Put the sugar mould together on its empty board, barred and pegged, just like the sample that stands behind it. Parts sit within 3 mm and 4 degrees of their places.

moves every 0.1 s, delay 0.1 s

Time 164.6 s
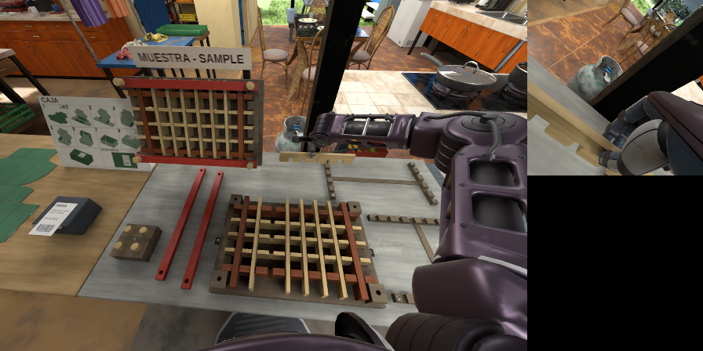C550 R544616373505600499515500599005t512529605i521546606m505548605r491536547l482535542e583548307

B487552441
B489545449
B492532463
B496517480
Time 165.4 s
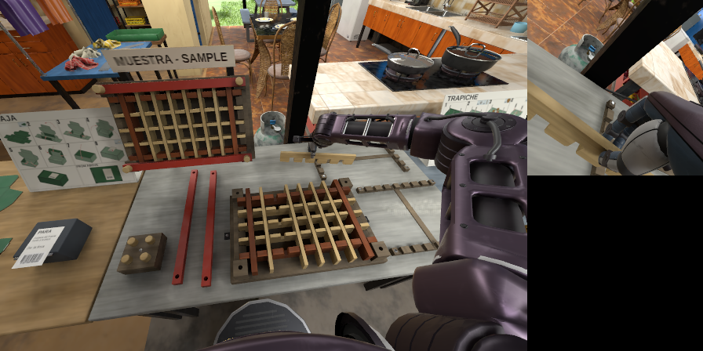C550 R545617374504600499515500599006t512529605i521546606m505548605r491536547l482535542e583548304

hold
R495498492500495500500t504513496i498492497
R494499487500490500500
R492499481500485500500
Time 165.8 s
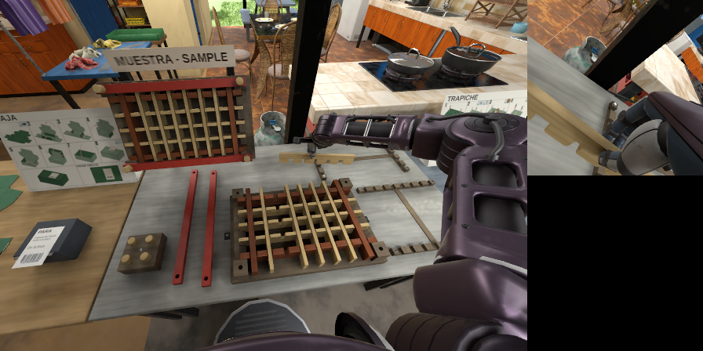C550 R544616371505600499508500600006t513529605i521546606m505548605r491536547l482535542e585548303

R489499477500482500500
R487499475500481500500
R487499475500481500500
R488499476500480500500
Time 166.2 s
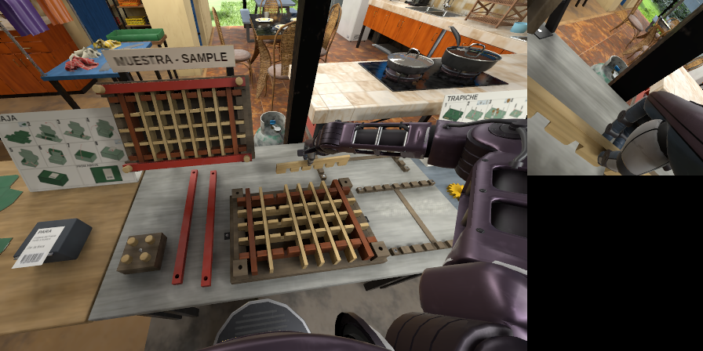C550 R539616362505600501482500598006t513529605i521546606m505548605r491536547l482535542e591548299

R488499475500480500500e509496491
R487499475500480500500
R487499475500480500500
R488500476499481500500
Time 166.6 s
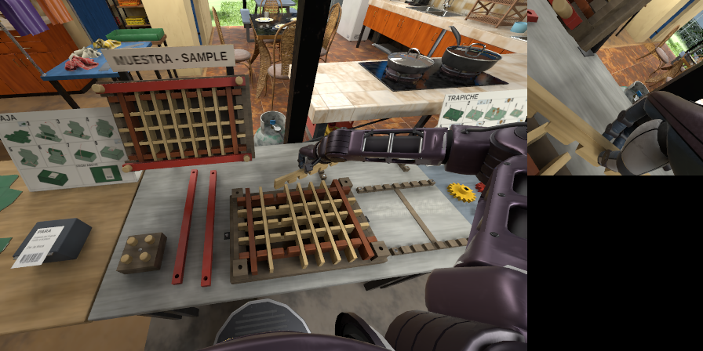C550 R535616354505600503458500591006t513529605i521546606m505548605r491536547l482535542e594547296

R488500476499481500500
R487499475500480500500
R487499475500480500500
R488499475500480500500e507502493
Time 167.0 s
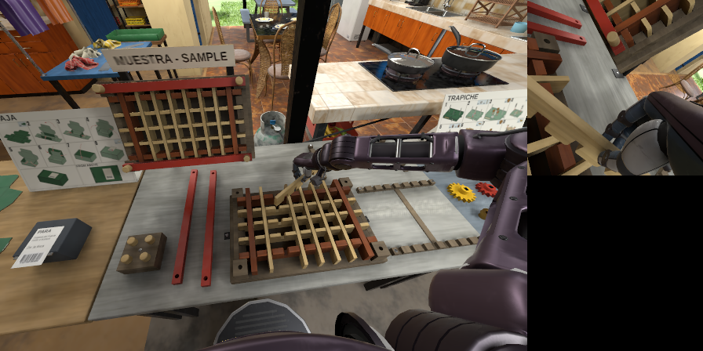C550 R530616344504600504434500575006t513529605i521546606m505548605r491536547l482535542e596546293

R488500475499480500500
R487500476499480500500
R487500476499481500500
R487499476500481500500e502504498
